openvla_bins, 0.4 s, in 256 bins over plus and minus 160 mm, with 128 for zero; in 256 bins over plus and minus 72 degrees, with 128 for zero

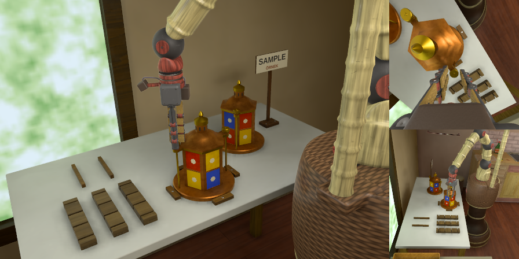R -54 28 1045, 5 90 44, -7 44 -89, 32. Base. Camera 1444, -5 -90 -43

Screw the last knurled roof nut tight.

128 128 128 126 85 107 62 128 128 128
